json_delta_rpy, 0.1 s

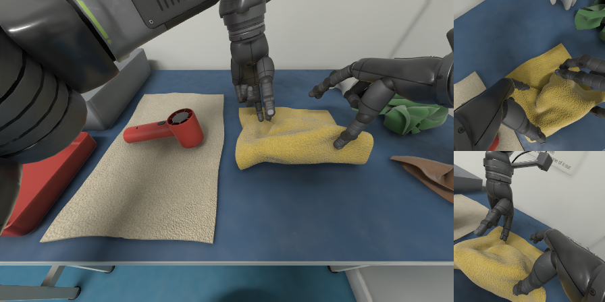R 579 -190 856, 22 27 -94, 97 7 25, 96, tips 15 -13 122, 24 106 124, 7 106 125, -10 40 66, -21 39 60. L 605 -83 841, -67 -20 -71, -74 15 66, 96, tips 15 12 123, 23 -105 125, 6 -114 123, -10 -40 66, -21 -39 60. Base. Head 0 20. Camera 330 -2 1035, 66 0 -75, 0 -100 0

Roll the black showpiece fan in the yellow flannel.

{"right": {"position": {"x": 2.9, "y": -0.2, "z": 2.0}}, "left": {"position": {"x": 1.8, "y": 0.9, "z": 3.8}, "rotation": {"roll": -0.4, "pitch": -2.2, "yaw": 0.5}, "middle": {"middle_x": 0.0, "middle_y": 1.4, "middle_z": 1.1}}}
